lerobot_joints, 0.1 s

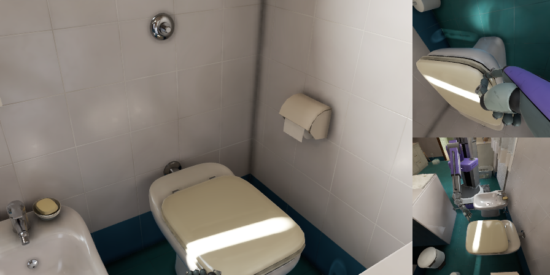R joints -30 54 172 96 -35 64, 602 459 428, 36 91 19, 7 18 -98, 0, tips 32 78 94, 28 114 114, 5 29 74, -8 26 69, -19 29 64. Torso joints 383. Camera 538 -154 1115, 7 86 -50, 100 -7 0
{"j1.pos": -29.6, "j2.pos": 54.0, "j3.pos": 172.2, "j4.pos": 96.0, "j5.pos": -34.8, "j6.pos": 63.7, "grip.pos": 0, "thumb_x.pos": 32.3, "thumb_y.pos": 78.2, "thumb_z.pos": 94.5, "index_x.pos": 28.3, "index_y.pos": 113.9, "index_z.pos": 114.0, "middle_x.pos": 5.4, "middle_y.pos": 28.7, "middle_z.pos": 74.1, "ring_x.pos": -7.8, "ring_y.pos": 26.0, "ring_z.pos": 68.6, "little_x.pos": -19.0, "little_y.pos": 28.6, "little_z.pos": 64.4, "t1.pos": 382.5}

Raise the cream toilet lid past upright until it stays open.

{"j1.pos": -29.1, "j2.pos": 53.4, "j3.pos": 174.2, "j4.pos": 102.1, "j5.pos": -37.8, "j6.pos": 57.8, "grip.pos": 0, "thumb_x.pos": 32.2, "thumb_y.pos": 78.1, "thumb_z.pos": 94.4, "index_x.pos": 29.5, "index_y.pos": 111.1, "index_z.pos": 115.3, "middle_x.pos": 5.4, "middle_y.pos": 28.6, "middle_z.pos": 74.6, "ring_x.pos": -8.1, "ring_y.pos": 26.1, "ring_z.pos": 68.2, "little_x.pos": -18.2, "little_y.pos": 28.8, "little_z.pos": 64.5, "t1.pos": 382.6}
